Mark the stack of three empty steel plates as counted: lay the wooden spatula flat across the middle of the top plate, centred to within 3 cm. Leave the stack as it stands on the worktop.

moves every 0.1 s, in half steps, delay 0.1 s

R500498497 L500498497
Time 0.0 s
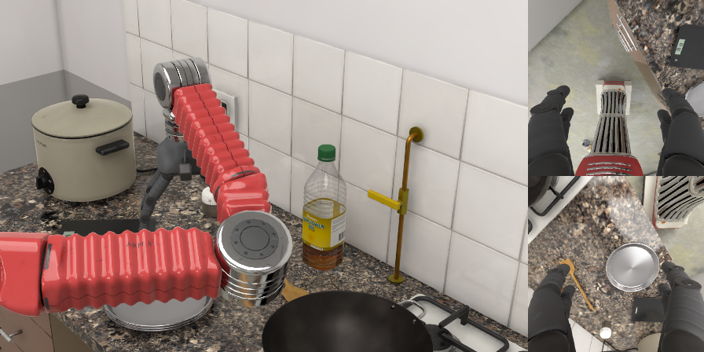C527 R471669542500600500401500489126t518426647i518574647m482574647r482426647e498645473 L341651578500600500599500512126t518574647i518426647m482426647r482574647e278607527

hold
hold
R500496500 L500496500
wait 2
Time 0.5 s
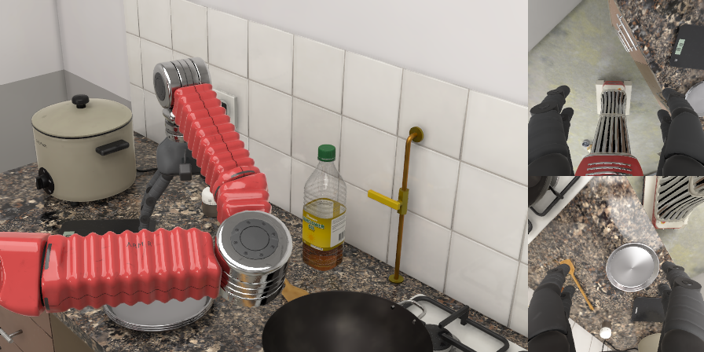C527 R471669542500600500401500489126t518426647i518574647m482574647r482426647e498645473 L341651578501600500599499512126t518574647i518426647m482426647r482574647e278607527

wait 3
R503498500
R513498513500498500500t500504500i500496500m500496500r500504500
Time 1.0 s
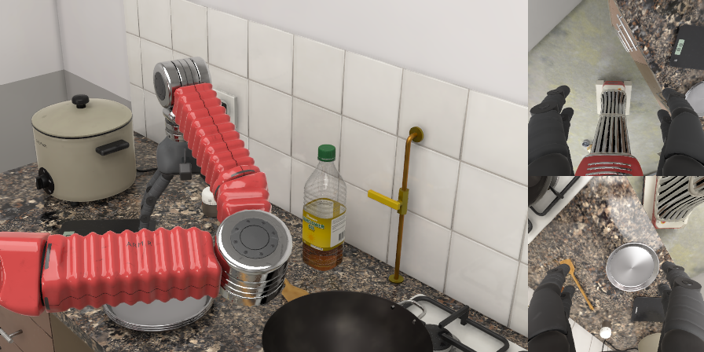C527 R471669542500600500401500489126t518426647i518574647m482574647r482426647e498645473 L341651578501600500599499512126t518574647i518426647m482426647r482574647e278607527

R527500527500496500500t500507500i500493500m500493500r500507500
R542504544500492500500t500510500i500490500m500490500r500510500
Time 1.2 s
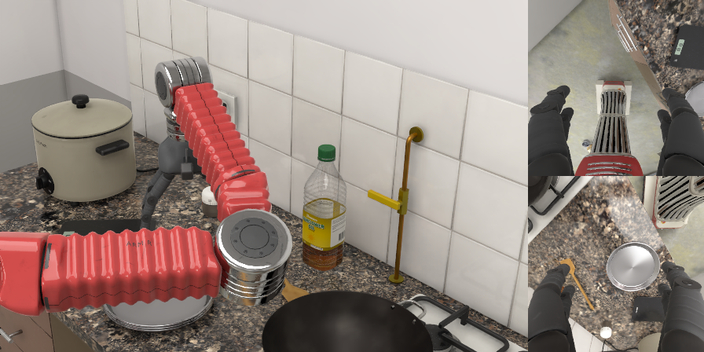C527 R472669543500600500401500488126t518427647i518573647m482573647r482427647e498644473 L341651578501600500599499512126t518574647i518426647m482426647r482574647e278607527

R551508554500490500500t500510500i500490500m500490500r500510500
R558516562501490498500t500509500i500489500m500489500r500510500
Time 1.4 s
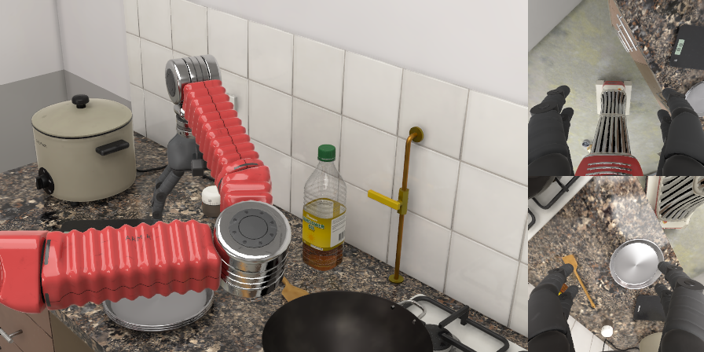C527 R476670547500600500401500486118t518433647i518567647m482567647r482433647e497641475 L341651578501600500599499512126t518574647i518426647m482426647r482574647e278607527

R560524566501490498500t500507500i500489500m500489500r500511500
R560534563503490500500t500505500i500489500m500489500r500511500
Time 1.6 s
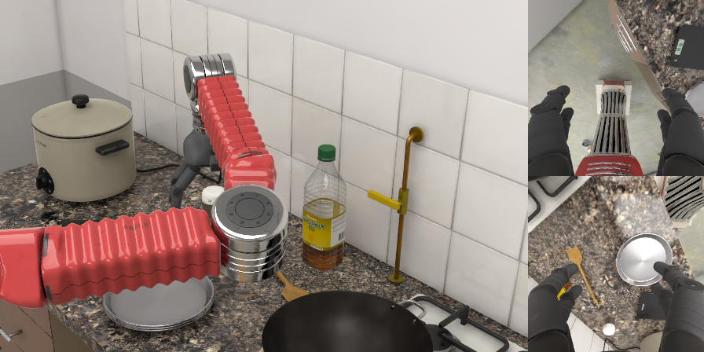C527 R482671554500600499402500482105t518439647i518560647m482560647r482440647e497637477 L341651578501600500599499512126t518574647i518426647m482426647r482574647e278607527

R558542562503488500500t500505500i500489500m500489500r500511500
R553554555501488498500t500506500i500491500m500491500r500510500
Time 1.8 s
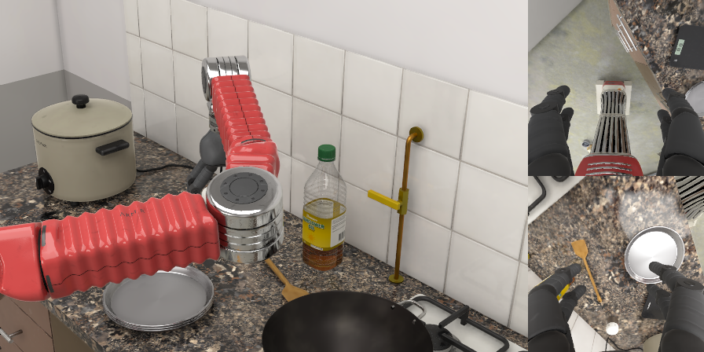C527 R488675561500600500402500479094t518443647i518554647m482554647r482446647e496632481 L341651578501600500599499512126t518574647i518426647m482426647r482574647e278607527

R548564552501488498500t500507500i500496500m500496500r500504500
R541574545501490498500t500508500i500497500m500497500r500503500
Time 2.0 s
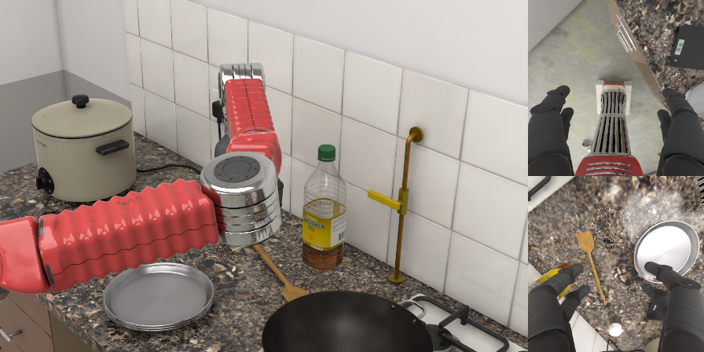C527 R494680567500600499403500474085t518446647i518548647m482548647r482452647e494628485 L341651578501600500599499512126t518574647i518426647m482426647r482574647e278607527

R534580538503490500500t500499500i500497500m500497500r500503500
R527588527503488500500t500502500i500489499m500489499r500511499
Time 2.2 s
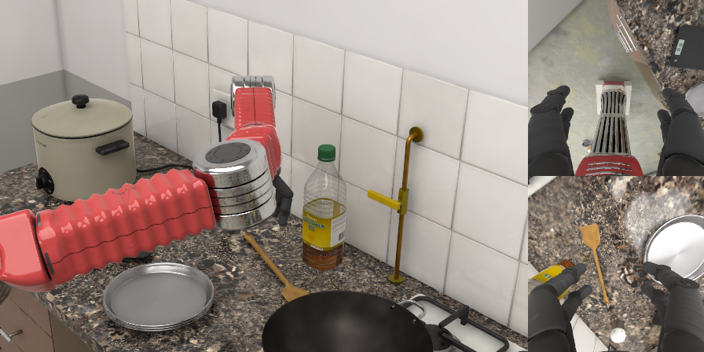C527 R498688572500600499404500471079t518451647i518546647m482546647r482454647e492626490 L341651578501600500599499512126t518574647i518426647m482426647r482574647e278607527

R519588518503488500500t500500499i500499500m500499500r500501500e492524529
R511582512500490500500t500505500e490522525
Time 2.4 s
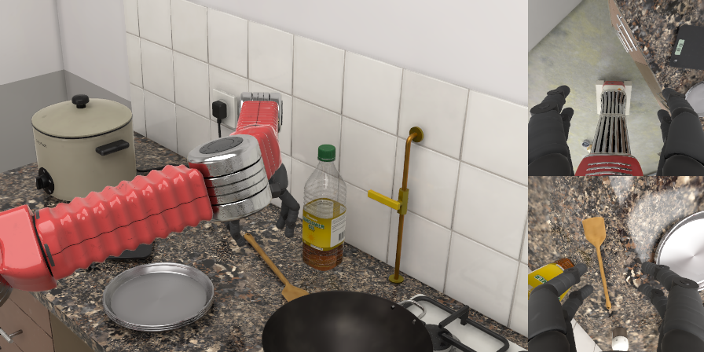C527 R502700576500600500406500466074t518451647i518541647m482541647r482460647e489628496 L341651578501600500599499512126t518574647i518426647m482426647r482574647e278607527

R506568505500492500500i500499500m500499500r500501500e489508527
R503552503503494500500t500508500i500490499m500490499r500510499e492502519
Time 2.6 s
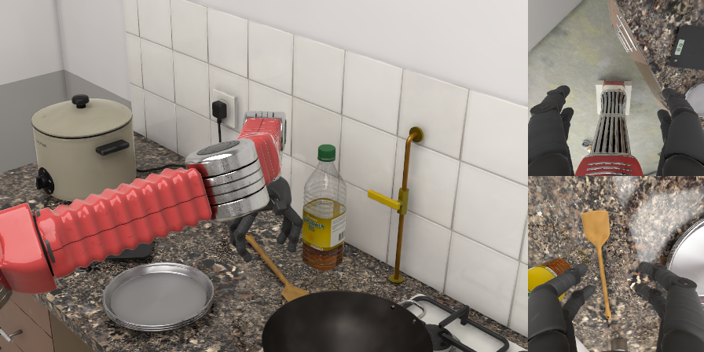C527 R503706577500600500407500463073t518453647i518542647m482542647r482458647e489629498 L341651578501600500599499512126t518574647i518426647m482426647r482574647e278607527

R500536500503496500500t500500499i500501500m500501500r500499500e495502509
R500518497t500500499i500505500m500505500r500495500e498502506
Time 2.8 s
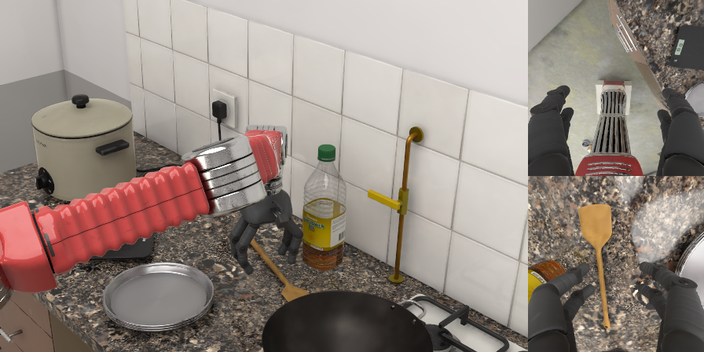C527 R503712577500600500408500461068t518456647i518539647m482539647r482461647e488629500 L341651578501600500599499512126t518574647i518426647m482426647r482574647e278607527

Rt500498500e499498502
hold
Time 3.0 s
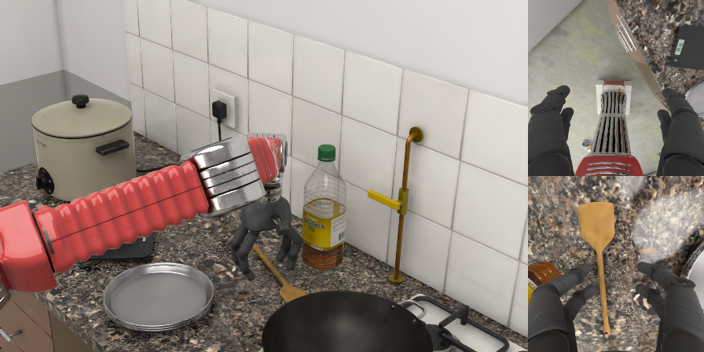C527 R503715577500600500408500460068t518456646i518540647m482540647r482460647e487629501 L341651578501600500599499512126t518574647i518426647m482426647r482574647e278607527

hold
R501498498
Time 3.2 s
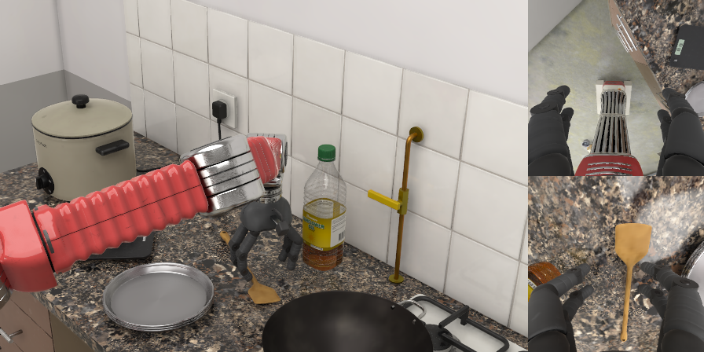C527 R503715577500600500408500460072t518456646i518544647m482544647r482456647e487629501 L341651578501600500599499512126t518574647i518426647m482426647r482574647e278607527

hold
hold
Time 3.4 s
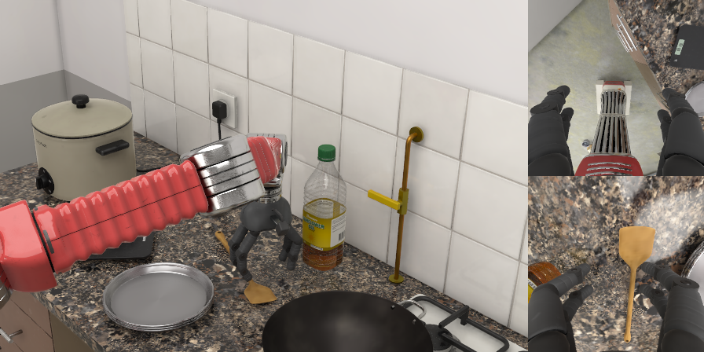C527 R503715577500600500408500460072t518456647i518544647m482544647r482456647e487629501 L341651578500600500599500512126t518574647i518426647m482426647r482574647e278607527

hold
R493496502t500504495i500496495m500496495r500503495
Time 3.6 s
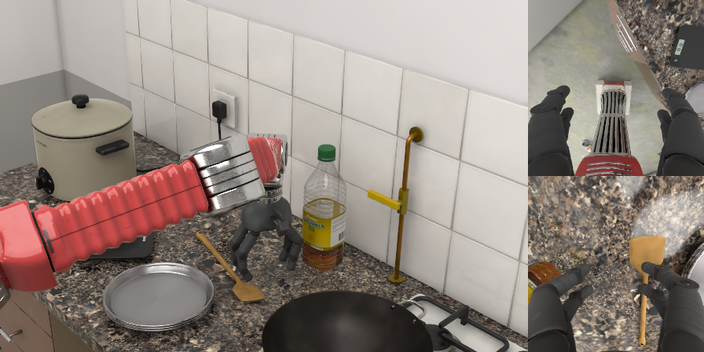C527 R503715577500600500408500460072t518456647i518544647m482544647r482456647e487629501 L341651578501600500599500512126t518574647i518426647m482426647r482574647e278607527

R485496506500502500500t500507491i500493491m500493491r500507491
R478500511500504500500t500510487i500490487m500490487r500510487
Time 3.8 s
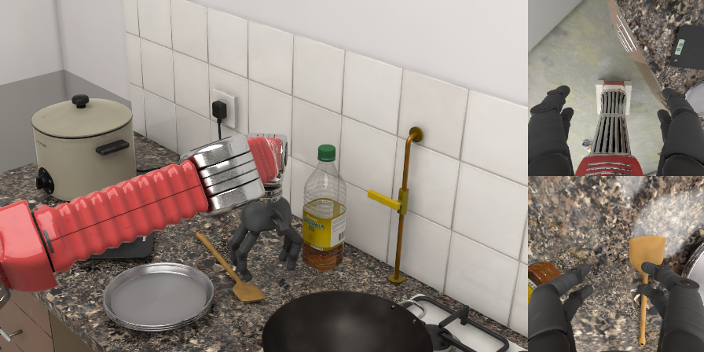C527 R502715578500600500408500460067t518458644i518542644m482542644r482458644e487629502 L341651578500600500599500512126t518574647i518426647m482426647r482574647e278607527

R473508514500504500500t500510488i500490488m500490488r500510488
R473514514500504500500t500509492i500490492m500490492r500510492
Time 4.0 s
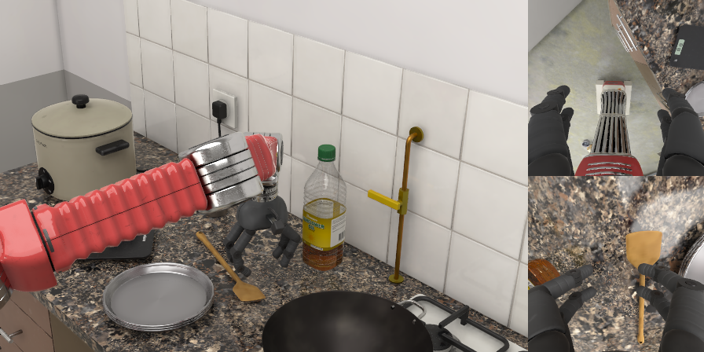C527 R500715579500600500408500461057t518463638i518536638m482536638r482463639e486629502 L341651578501600500599499512126t518574647i518426647m482426647r482574647e278607527

R474516513500504500500i500490496m500490496r500510496e483490525
R480512509500504500500i500492499m500492499r500509499
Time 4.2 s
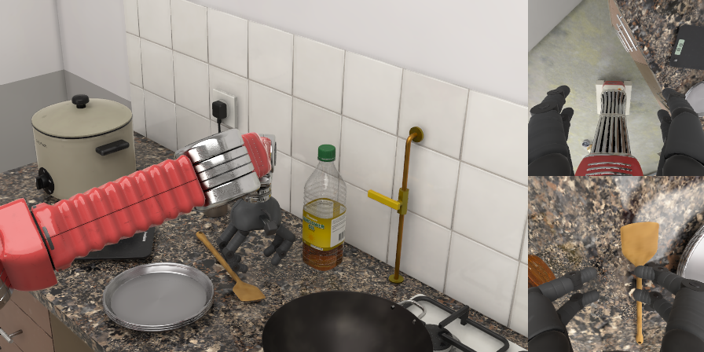C527 R498717581500600500407500463045t518470631i518530632m482530632r482469632e485629505 L341651578501600500599499512126t518574647i518426647m482426647r482574647e278607527

R488510506t500502500r500505500
R494506501t500505500i500497500m500497500r500503500
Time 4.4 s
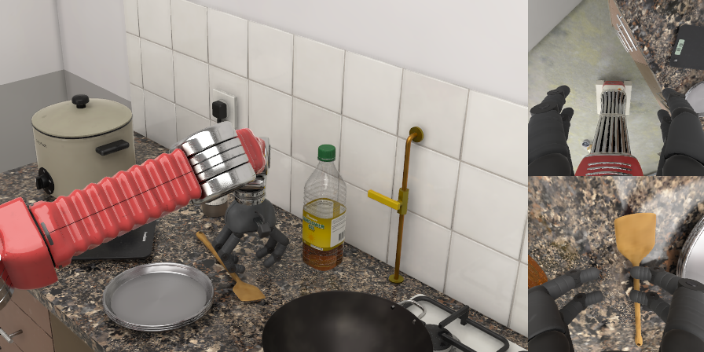C527 R495719582500600500407500464037t518472631i518525631m482525631r482475631e483627507 L341651578501600500599499512126t518574647i518426647m482426647r482574647e278607527

Rt500501500i500497499m500497499r500503499
Rt500501499i500494498m500494498r500506498
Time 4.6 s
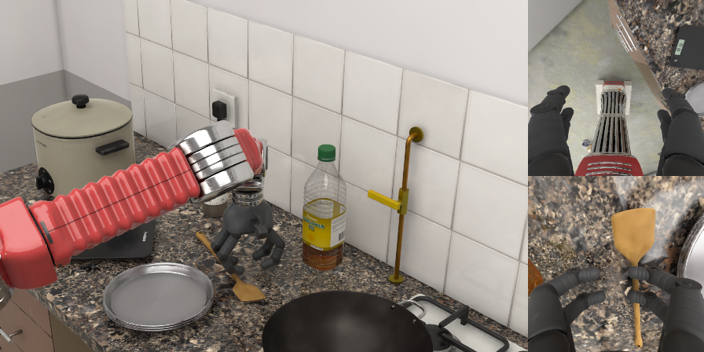C527 R494720582500600500407500464032t518475631i518522631m482522631r482477631e483628508 L341651578501600500599499512126t518574647i518426647m482426647r482574647e278607527

Rt500501500i500499500m500499500r500501500
Rt500502500i500499500m500499500r500501500
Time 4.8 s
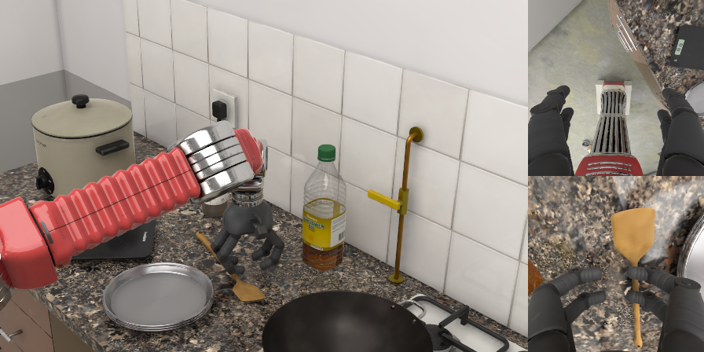C527 R494720582500600500407500464030t518474630i518521630m482521630r482479630e483628508 L341651578501600500599499512126t518574647i518426647m482426647r482574647e278607527

Rt500503501i500503501m500503501r500497501
R501496498
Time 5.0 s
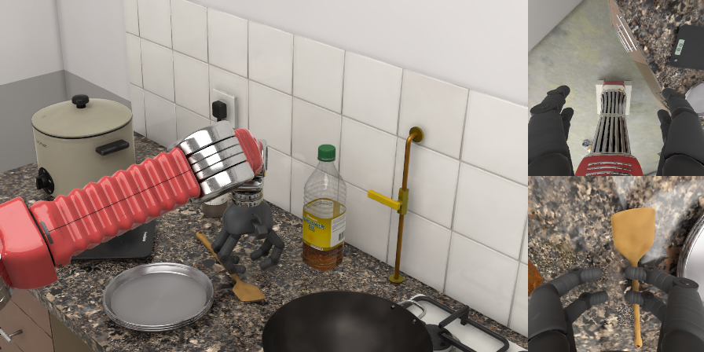C527 R494720582500600500407500464028t518476630i518520630m482520630r482480630e483628508 L341651578501600500599499512126t518574647i518426647m482426647r482574647e278607527

R503494497t500502500
hold
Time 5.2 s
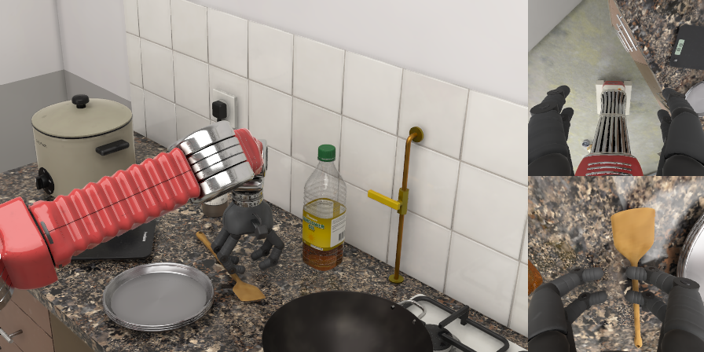C527 R494720582500600500407500464028t518477631i518521630m482521630r482479630e483628508 L341651578501600500599499512126t518574647i518426647m482426647r482574647e278607527

R500496497
hold
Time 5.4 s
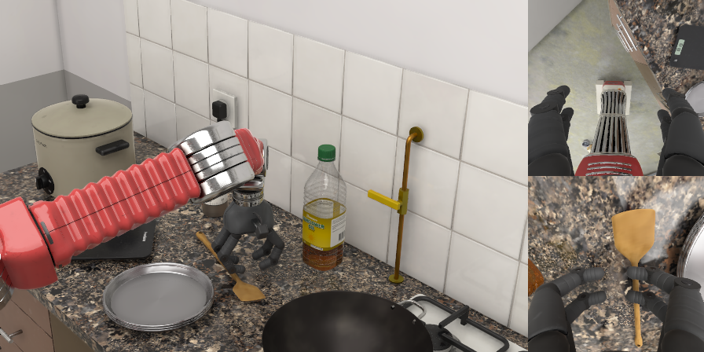C527 R495720582500600500407500464028t518478631i518522630m482522630r482478630e483627508 L341651578501600500599499512126t518574647i518426647m482426647r482574647e278607527

hold
R472486526500496500500
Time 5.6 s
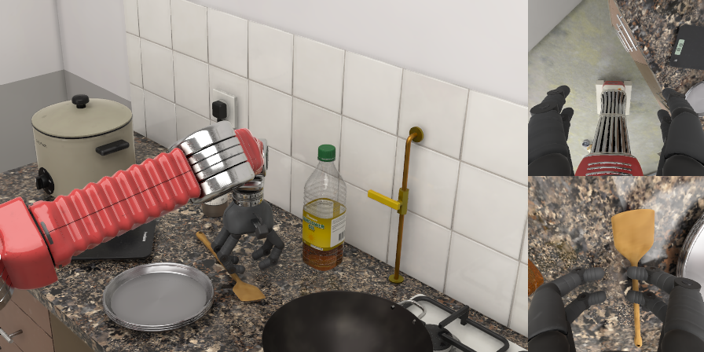C527 R495720582500600500407500464028t518478631i518522630m482522630r482478630e483627508 L341651578501600500599499512126t518574647i518426647m482426647r482574647e278607527

R443478552500490500500
R427492565500488500500
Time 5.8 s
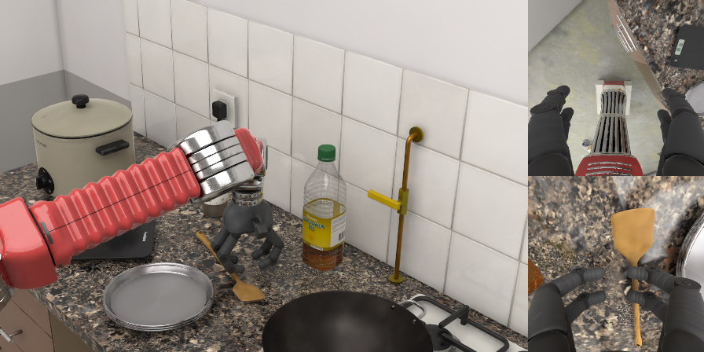C527 R491718586500600500407500462028t518478631i518522630m482522630r482478630e480626512 L341651578500600500599500512126t518574647i518426647m482426647r482574647e278607527

R436512554500490500500e448500561
R462514531502492501500e463496540
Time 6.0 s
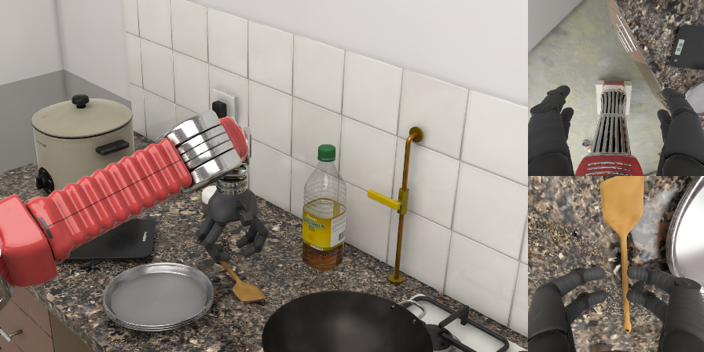C527 R483718592500600500409500458028t518478631i518522630m482522630r482478630e474627519 L340651578501600500599499512126t518574647i518426647m482426647r482574647e278607527

R487502510
hold
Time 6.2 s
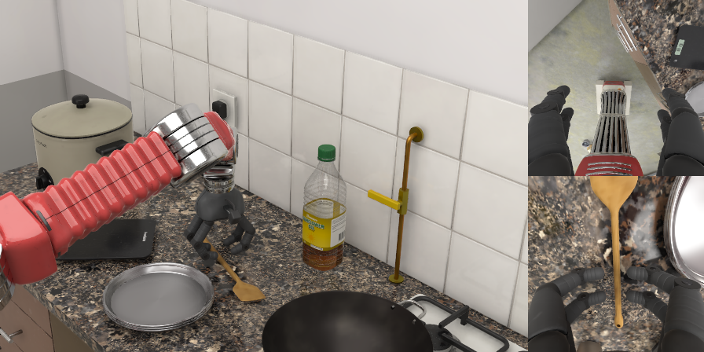C527 R480720595500600500410500456028t518478631i518522630m482522630r482478630e472626521 L341651578501600500599499512126t518574647i518426647m482426647r482574647e278607527

hold
R500498500
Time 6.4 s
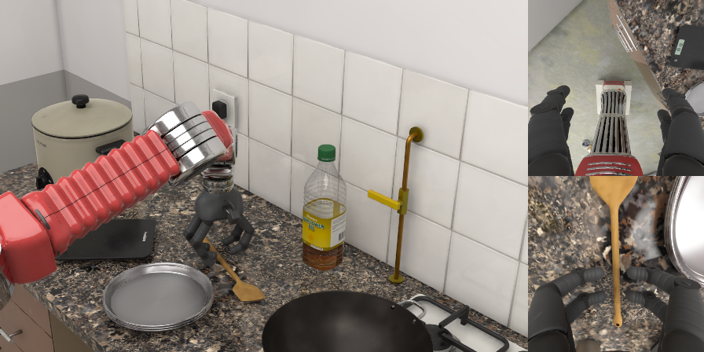C527 R480720595500600500410500456028t518478631i518522630m482522630r482478630e472626521 L341651578500600500599500512126t518574647i518426647m482426647r482574647e278607527

R500502500
R501506498
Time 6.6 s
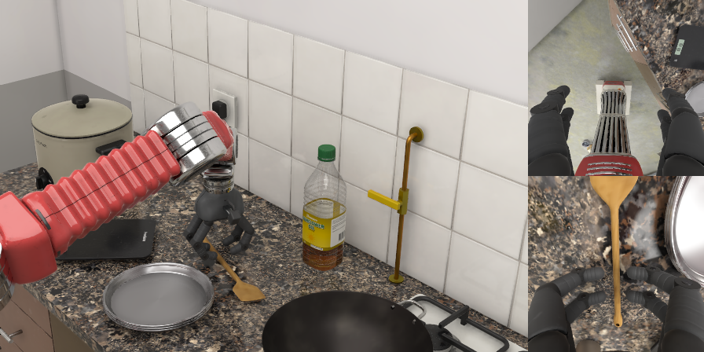C527 R480720595500600500410500456028t518478631i518522630m482522630r482478630e472626521 L341651578501600500599499512126t518574647i518426647m482426647r482574647e278607527

R501508498
R500508500
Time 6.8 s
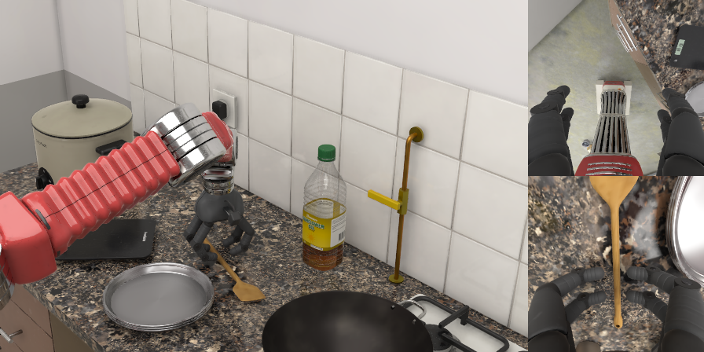C527 R480721595500600500410500456028t518478631i518522630m482522630r482478630e472627521 L341651578501600500599499512126t518574647i518426647m482426647r482574647e278607527

R498508499
R500508497
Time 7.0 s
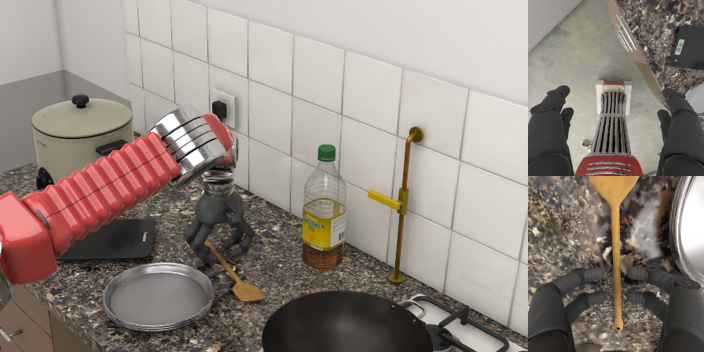C527 R480722595500600500410500456028t518478631i518522630m482522630r482478630e472627521 L341651578501600500599499512126t518574647i518426647m482426647r482574647e278607527

R501508496
R501510498
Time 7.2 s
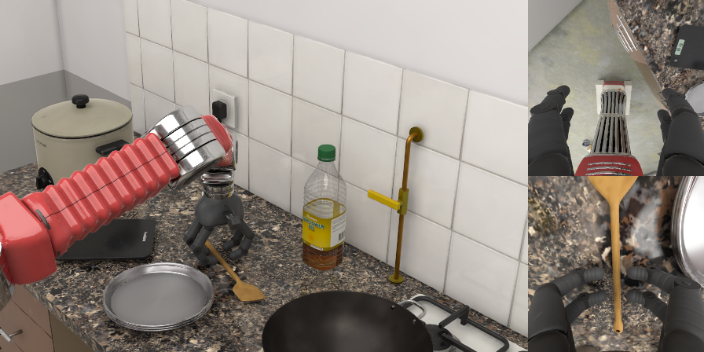C527 R480723595500600500410500456028t518478631i518522630m482522630r482478630e472628522 L341651578501600500599499512126t518574647i518426647m482426647r482574647e278607527

R501510498
R498508499
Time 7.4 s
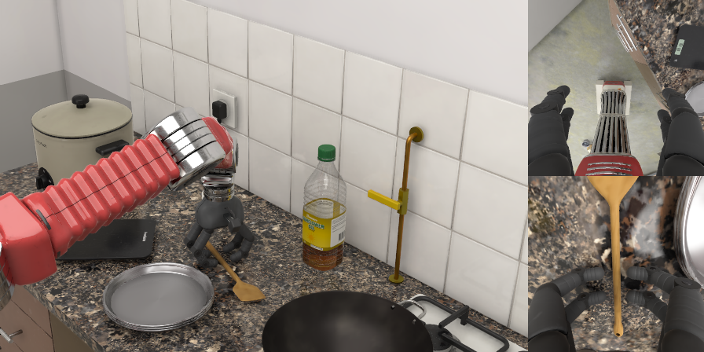C527 R480725595500600500410500456028t518478631i518522630m482522630r482478630e472629522 L341651578501600500599499512126t518574647i518426647m482426647r482574647e278607527

R500496497
hold
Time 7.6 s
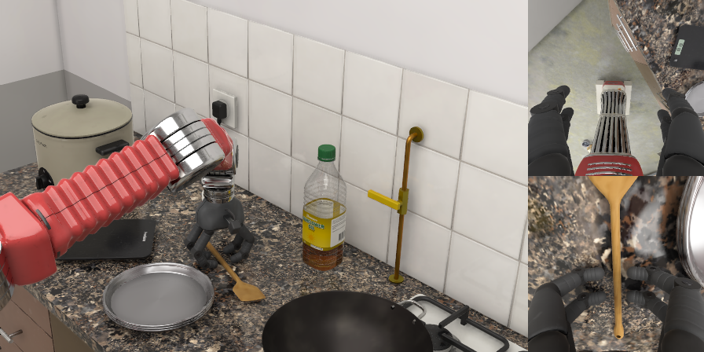C527 R480725595500600500410500456027t518478630i518522630m482522630r482478630e472629522 L341651578501600500599499512126t518574647i518426647m482426647r482574647e278607527

hold
hold
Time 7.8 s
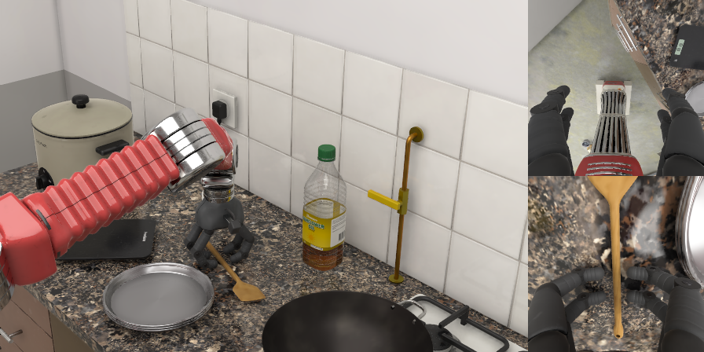C527 R480725595500600500410500456028t518478630i518522630m482522630r482478630e472629522 L341651578500600500599500512126t518574647i518426647m482426647r482574647e278607527

hold
hold
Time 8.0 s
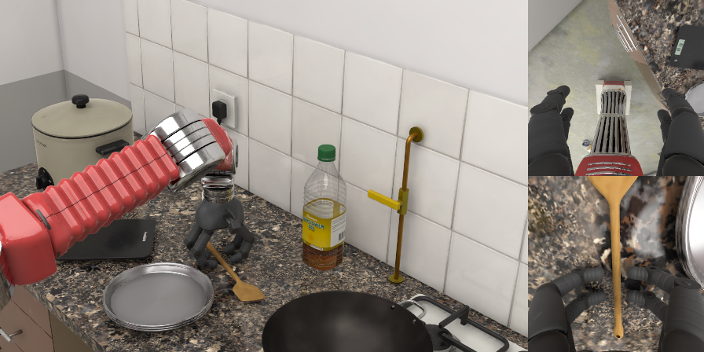C527 R480725595500600500410500456028t518478630i518522630m482522630r482478630e472629522 L341651578501600500599499512126t518574647i518426647m482426647r482574647e278607527

Rt500501500i500499500m500499500r500501500
Rt500505500i500496500m500496500r500504500
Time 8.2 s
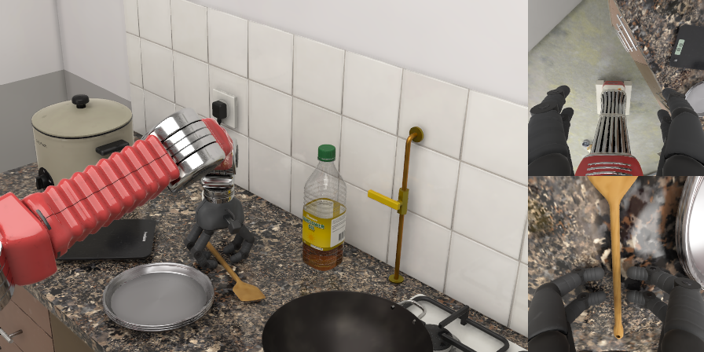C527 R480725595500600500410500456028t518478630i518522630m482522630r482478630e472629522 L341651578501600500599499512126t518574647i518426647m482426647r482574647e278607527

Ri500495500m500495500r500505500
Rt500504500i500495500m500495500r500505500
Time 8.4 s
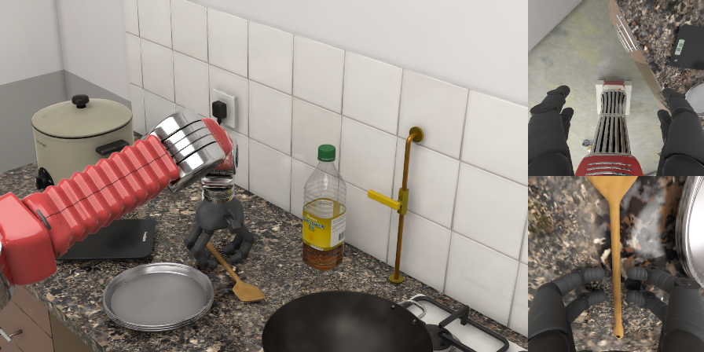C527 R480725595500600500410500456025t518480630i518521630m482521630r482479630e472629522 L341651578501600500599499512126t518574647i518426647m482426647r482574647e278607527

Rt500503500i500495500m500495500r500505500
Ri500495500m500495500r500505500
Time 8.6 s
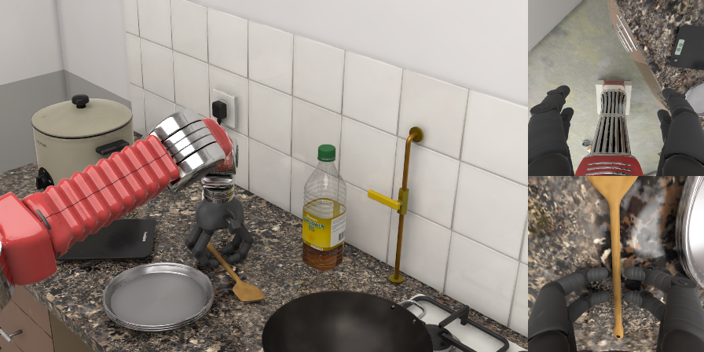C527 R480725595500600500410500456018t518483630i518517630m482517630r482483630e472629522 L341651578501600500599499512126t518574647i518426647m482426647r482574647e278607527

Rt500502500i500495500m500495500r500505500
Rt500503500i500495500m500495500r500505500
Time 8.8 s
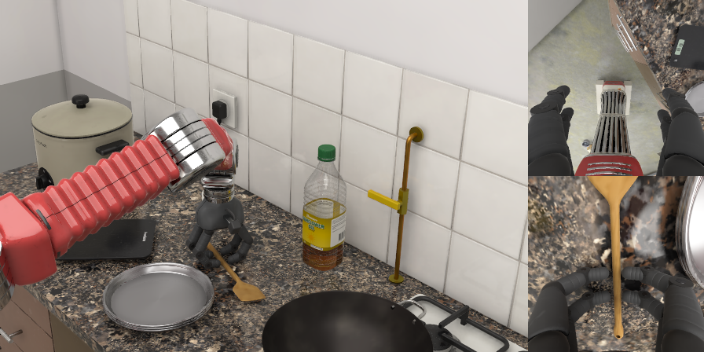C527 R480725595500600500410500456014t518485630i518514630m482514630r482486630e472629522 L341651578501600500599499512126t518574647i518426647m482426647r482574647e278607527

Rt500503500i500495500m500495500r500505500
Rt500504500i500495500m500498500r500501500
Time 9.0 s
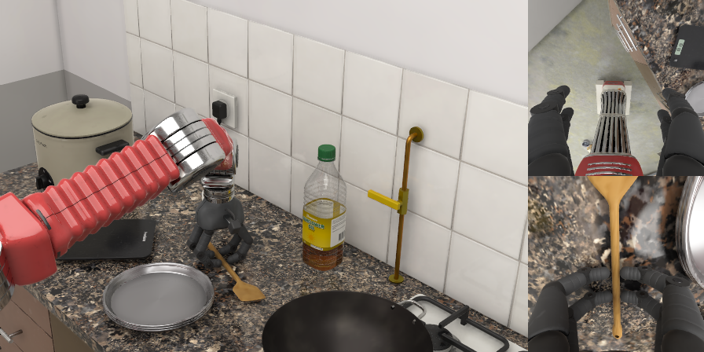C527 R480725595500600500410500456011t518486631i518512630m482512630r482487631e472629522 L341651578501600500599499512126t518574647i518426647m482426647r482574647e278607527

Rt500504500i500501500m500501500r500499500
Rt500500499i500498498m500498498r500503498
